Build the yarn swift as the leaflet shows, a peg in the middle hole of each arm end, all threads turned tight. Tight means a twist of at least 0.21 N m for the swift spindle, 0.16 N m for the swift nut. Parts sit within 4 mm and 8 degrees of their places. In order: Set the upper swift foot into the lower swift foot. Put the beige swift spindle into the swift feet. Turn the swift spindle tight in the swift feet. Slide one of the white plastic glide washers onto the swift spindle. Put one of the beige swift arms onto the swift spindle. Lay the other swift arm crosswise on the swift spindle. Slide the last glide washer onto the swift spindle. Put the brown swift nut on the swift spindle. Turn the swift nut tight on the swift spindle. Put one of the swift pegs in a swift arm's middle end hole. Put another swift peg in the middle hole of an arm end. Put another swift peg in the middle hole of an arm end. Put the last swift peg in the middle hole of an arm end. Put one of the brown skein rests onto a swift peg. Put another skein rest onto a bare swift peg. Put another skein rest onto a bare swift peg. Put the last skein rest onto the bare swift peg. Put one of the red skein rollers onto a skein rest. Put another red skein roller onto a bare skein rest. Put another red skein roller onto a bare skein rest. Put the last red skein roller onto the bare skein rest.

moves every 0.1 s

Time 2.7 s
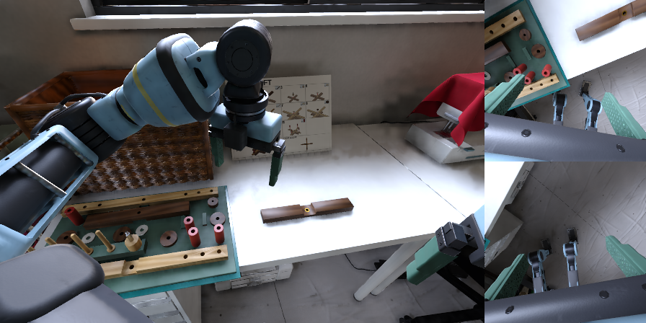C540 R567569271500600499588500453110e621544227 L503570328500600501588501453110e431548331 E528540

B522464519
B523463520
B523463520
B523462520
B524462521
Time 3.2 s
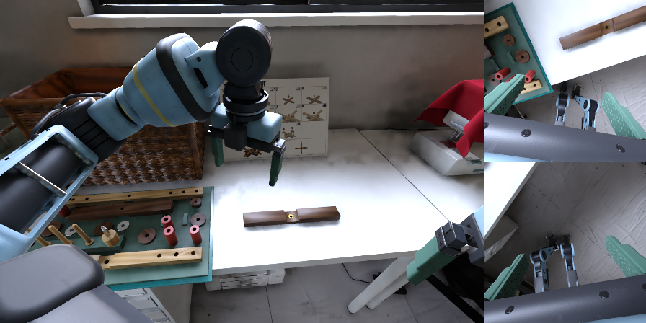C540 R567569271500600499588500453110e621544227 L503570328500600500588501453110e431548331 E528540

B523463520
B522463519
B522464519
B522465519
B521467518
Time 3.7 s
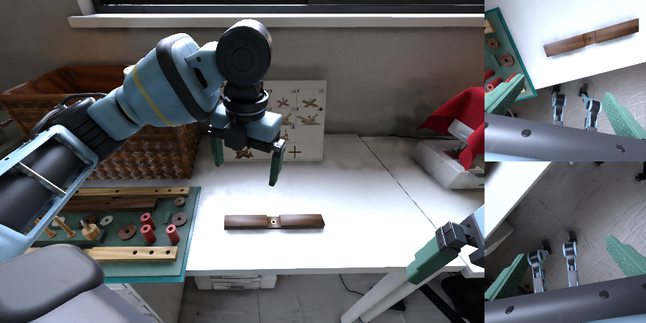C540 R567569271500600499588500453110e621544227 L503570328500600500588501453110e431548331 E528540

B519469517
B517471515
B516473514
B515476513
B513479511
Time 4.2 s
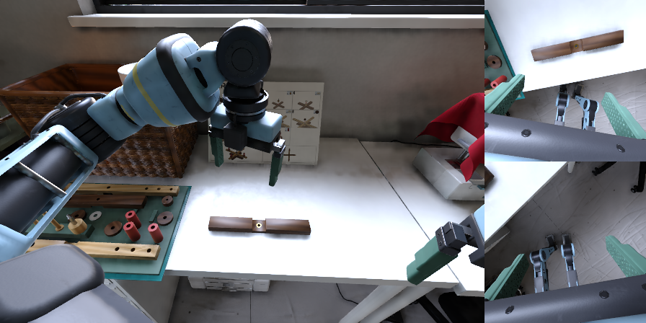C540 R567569271500600499588500453110e622544227 L503570328499600500588501453110e431548330 E528540

B511482509
B509485508
B507488507
B505492505
B503495502
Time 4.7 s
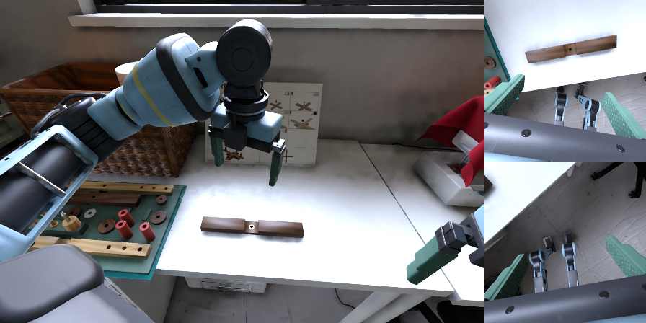C540 R567569271500600499588500453110e623544228 L503570328499600500588501453110e432548330 E528540

hold
hold
hold
hold
hold
hold
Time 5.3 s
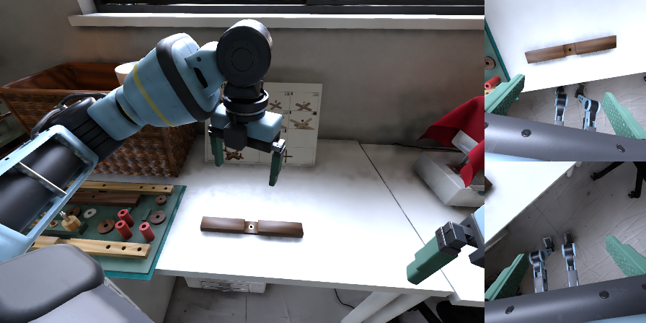C540 R567569271500600499588500453110e623544228 L503570328499600500588501453110e432548330 E528540

E510501
E530504
E547506
E547507
hold
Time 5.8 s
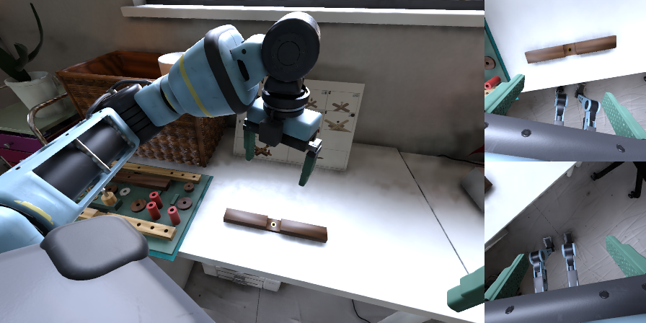C541 R573569259500600499579500438110e621544207 L520570327500600501579501439110e451548341 E538541

hold
hold
hold
hold
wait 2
R506504504500492501460e502499494 L486503507500505500460e482494502
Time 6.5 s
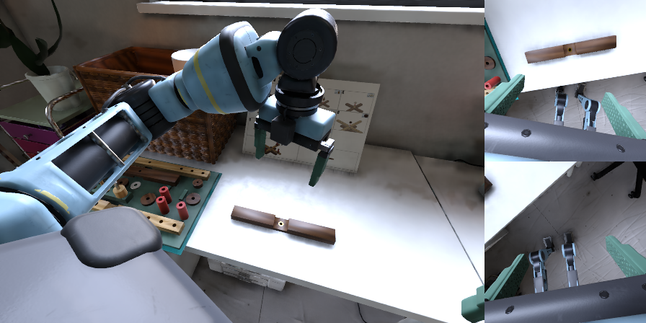C541 R574569257500600499578500437110e620544203 L522570326500600500576501435110e454548343 E539541

R512508508501485502460e504497488 L471507515500510500460e461488503
R514509509502482503460e503496488 L461509520500513500460e448484501
R513509509502482503472e503495489 L457510522500515500460e444482496
R514509509502482503500e502497491 L455511523500516500463e445490493
R514509509502482502500e502497492 L455512523499516500500e450501490
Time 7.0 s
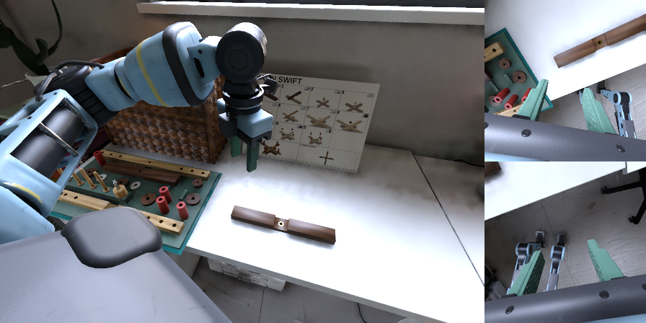C541 R581574262493600501594507467062e622542198 L500575338500600501556501417042e427541342 E539541

R514509509502482502500e501500495 L456513523499515501500e453505488
R514509510503483503500 L456514524500515501500
R514510509503483503500 L456516523501515500500
R514509509503482502500 L456516523501515500500
R514509509503482502500 L456517523500515501500
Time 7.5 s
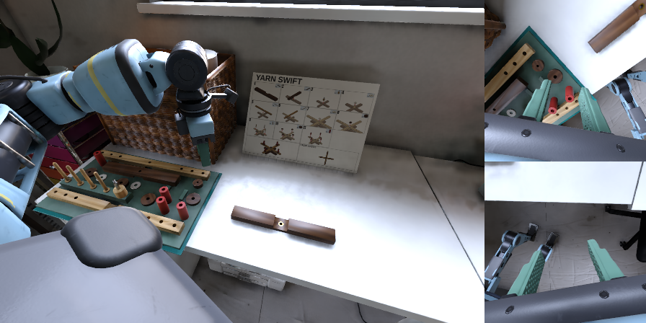C541 R589579268488599503599512501062e622545196 L475584351500600500531500405040e403544333 E539541

R514509509503482502500 L458518523500515501500
R514509508503482502500 L458519522500515500500
R514509509504483502500 L458520523500515500500
R514509509504483502500 L458521522500515500500
R514509509504483502500 L459522522501515501500
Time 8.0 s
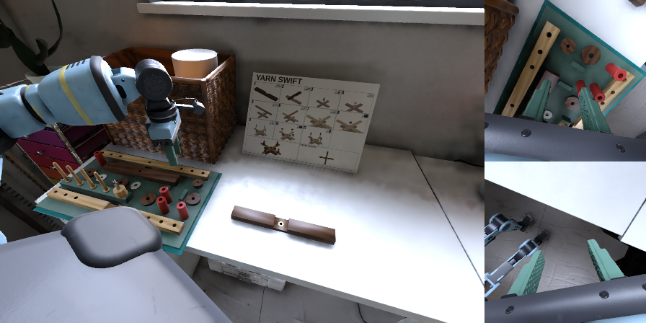C541 R597584273482598505593516534062e622549196 L452595364500600500503500400040e388545323 E539541

R514509509505482502500 L459523522501514501500
R513510509505482502500 L460524521500514500500
R513509509505483502500 L460524521500514500500
R513509509505483501500 L461523521500514500500
R513509508505484501500e499502505 L466520518501511500500
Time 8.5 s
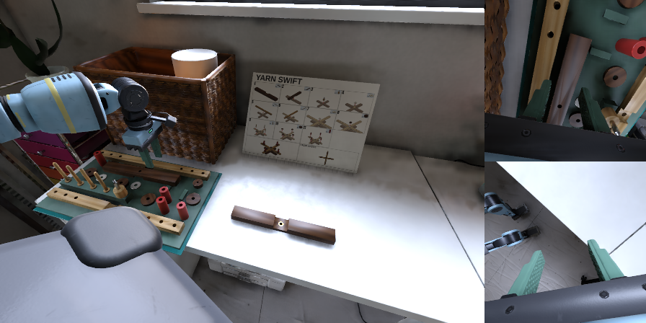C541 R604589278476597507575514564062e621553198 L430608376500600499477499403040e381544316 E539541

R511507507504487501500e499501504 L474516514501506500500
R507504504503492501500e500499502 L486509507
L496503502500501500500
hold
hold
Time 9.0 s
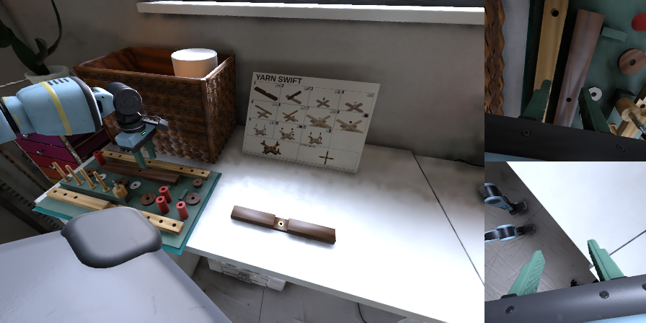C541 R606590279474596508568513572062e621552199 L425612378500600500473500404040e380544315 E539541

hold
hold
L498507497
L495515494500499500500
L494517493
L495514493500499500500
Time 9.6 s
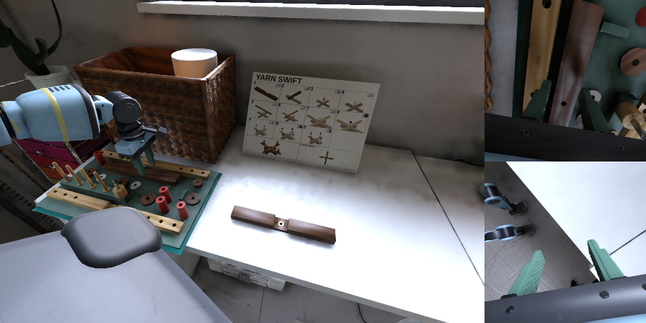C541 R606590279474596508568513572062e621552199 L423617376500600500474500403040e379544314 E539541

L497508496
hold
hold
hold
L500505500
L500509500
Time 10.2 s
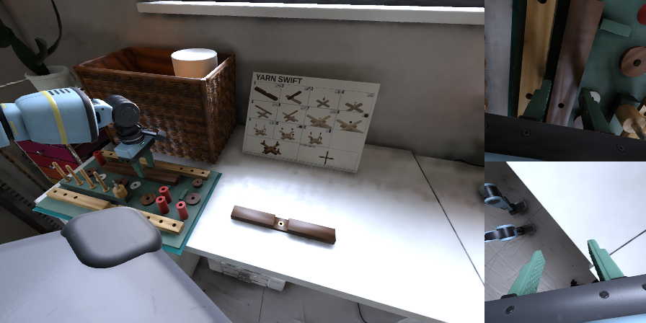C541 R606590279474596508568513572062e621552199 L423619375500600500475500403040e379544314 E539541

L500511500
L500510500
L501506500
hold
L500500500
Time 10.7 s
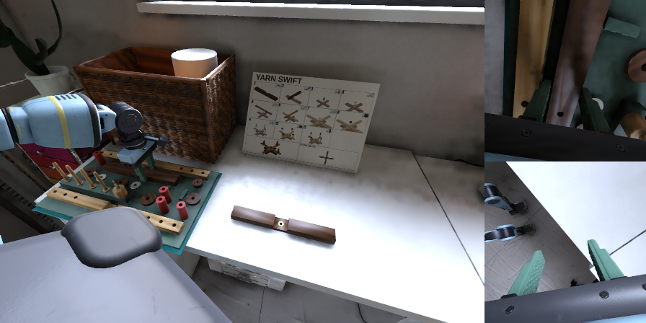C541 R606590279474596508568513572062e621552199 L423623375500600500474500403040e380545315 E539541

hold
R500500500500499500500 L500500500500500500460
R500500500502494500500
R499500500504488501500 L500498500
R499500500505484502500 L500488500
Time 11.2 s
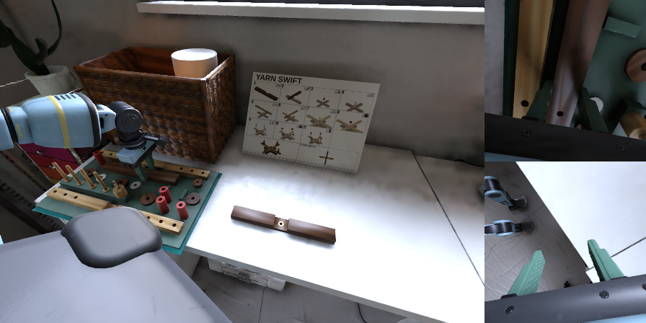C541 R606590279472596508559510580062e621553199 L423623375500600500474500403036e380545314 E539541

R500499501506484501500 L504478499
R500500500506485501500 L518476494
R499500500505485501500 L532479488
R499500500505485502500 L543484485
R499500500506486501500 L548488484
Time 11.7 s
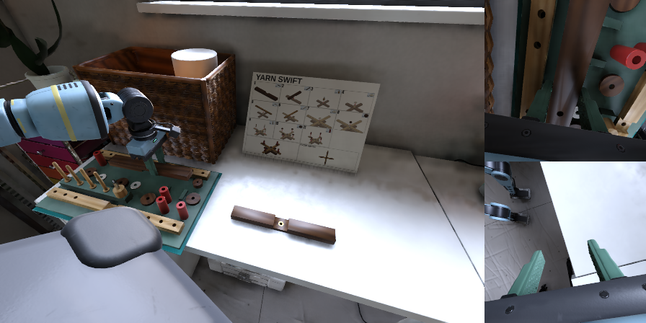C541 R606590279467594509533502595062e621555199 L438612370500600500475500403036e381545316 E539541

R500500500504492500500 L550490482500498500500
L548490482500494500500
L543491485500489500500e519505518
L537493487500485500500e519502516
L532494489500482499500e518502514
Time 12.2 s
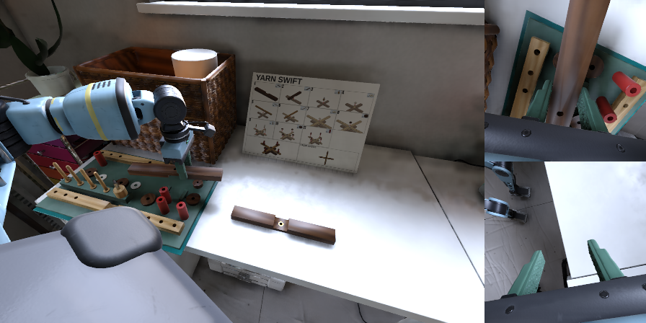C541 R606590279467594510528500596062e621555198 L462607361500600501493501400036e391548325 E539541

L529496490499482499500e518503513
R500500500 L528498490499482500500
L528499490500482500500
L528500490500482500500
L528500490500482500500
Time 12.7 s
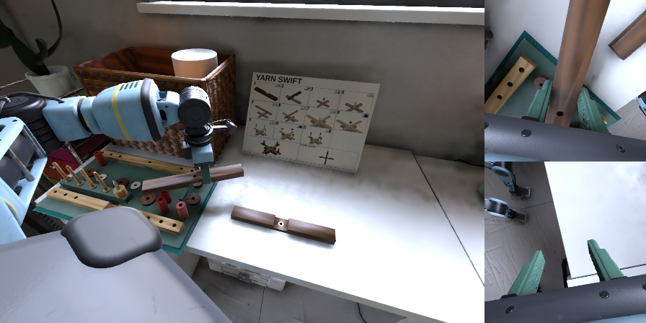C541 R606590279467594510528500596062e621555198 L477606356500600500528500404036e402550332 E539541

L528500490500482500500
L528500490500481500500
L528500490500481500500
L528501490500482499500
L528503490500482499500e523502508
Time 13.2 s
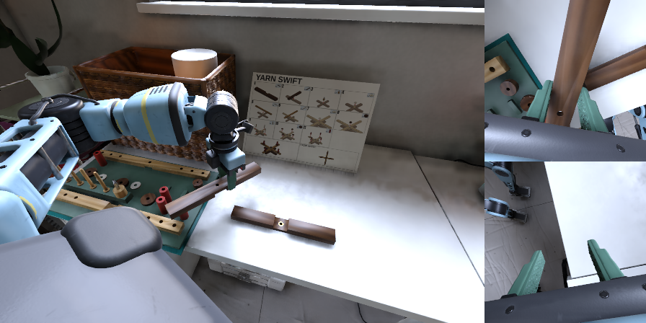C541 R606590279467594510529500596062e621555198 L493607350500600500560500420036e414553338 E539541

L528505490499482500500e526502508
L528506490499482500500
L528507490500482500500
L528507490500482500500
L528507490500482500500
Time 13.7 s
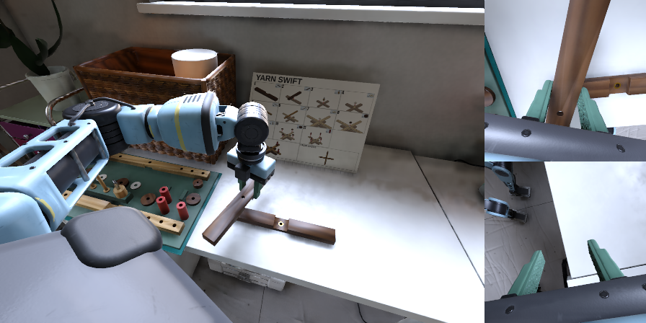C541 R606590279467594510529500596062e621555198 L508611345500600500584500446036e429556341 E539541

L528507490500482500500
L529508490500482500500
L529508490500485499500e528504501
L526507491500488499500
L516503494
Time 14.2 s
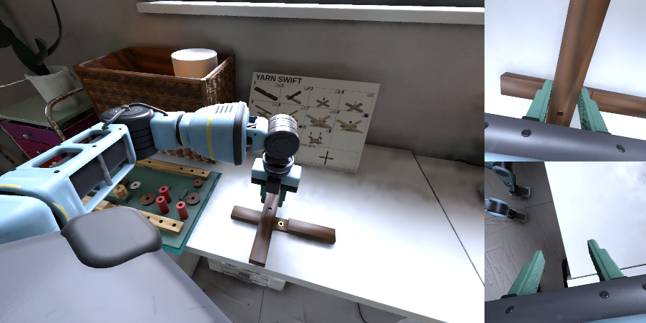C541 R606590279467594510529500596062e621555198 L523615339500600500596500471036e444559342 E539541

L505501498500498500500
L500499500
hold
L501500500
L505503499
L508506497
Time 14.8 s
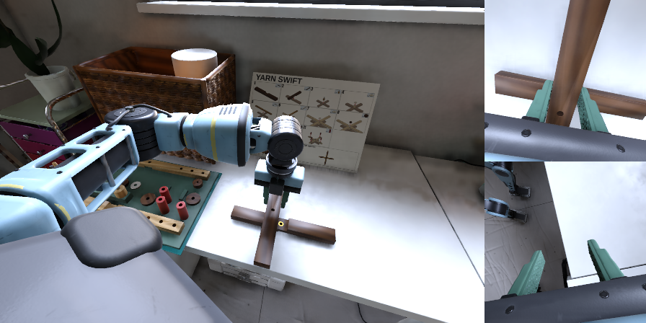C541 R606590279467594510529500596062e621555198 L525615339500600500596500472036e447560342 E539541

L510508497
L511508497
L511508497
L509507498
L505506498
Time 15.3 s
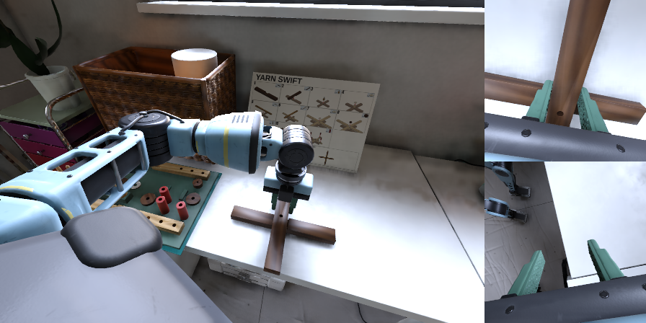C541 R606590279467594510529500596062e621555198 L530620338500600500596500472036e452562341 E539541

L501506499
L500506500
L500506500
L500507500
L500507500
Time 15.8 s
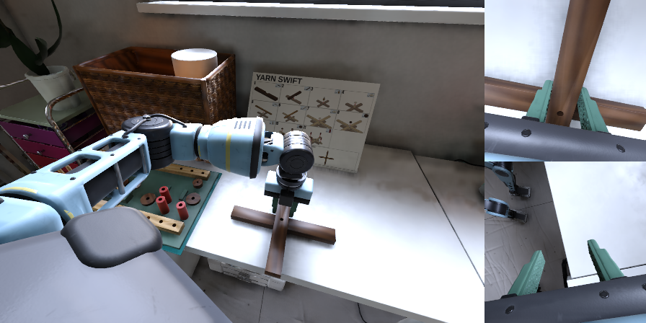C541 R606590279467594510529500596062e621555198 L531623337500600500596500472036e453564340 E539541

L500504500
hold
hold
L500503500
L500505500
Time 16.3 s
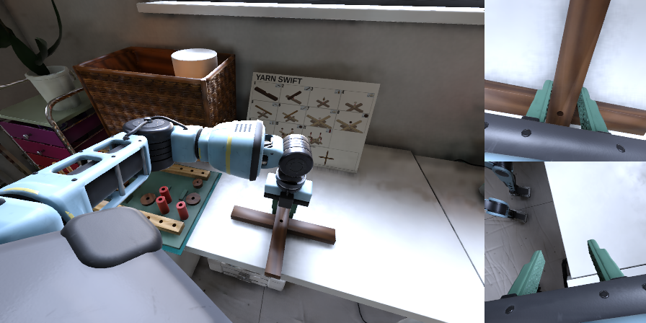C541 R606590279467594510529500596062e621555198 L531625337500600500596500472036e453565340 E539541

L500504500
hold
hold
L500501500500500500510
hold
hold
